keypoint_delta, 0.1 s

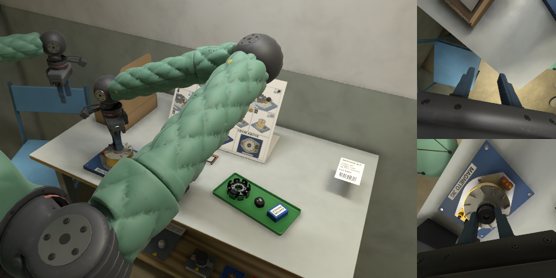R -297 727 952, 0 100 0, -45 0 89, 31. L -527 667 1163, 0 100 0, 1 0 -100, 44. Base. Camera 818, 1 59 81, 100 -2 0

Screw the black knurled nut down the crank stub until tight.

R500500500477501525522501475 L500500500 B500500500
